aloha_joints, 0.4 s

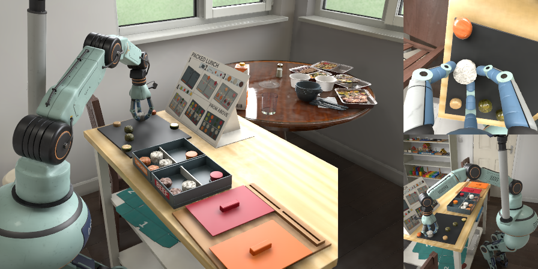R joints -65 54 60 -10 62 151, 252 597 32, 0 1 -100, 15 -99 -1, 38, tips 0 -40 148, 18 10 148, -18 10 149. Torso joints 205. Base. Camera 196 -1033 752, 18 88 -45, 98 -20 0
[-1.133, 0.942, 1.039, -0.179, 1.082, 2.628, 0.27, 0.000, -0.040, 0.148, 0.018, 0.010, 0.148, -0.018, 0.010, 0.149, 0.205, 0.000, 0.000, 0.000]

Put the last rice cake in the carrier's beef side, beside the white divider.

[-1.137, 0.908, 1.037, -0.177, 1.119, 2.625, 0.16, 0.000, -0.037, 0.147, 0.016, 0.009, 0.147, -0.016, 0.007, 0.148, 0.205, 0.000, 0.000, 0.000]
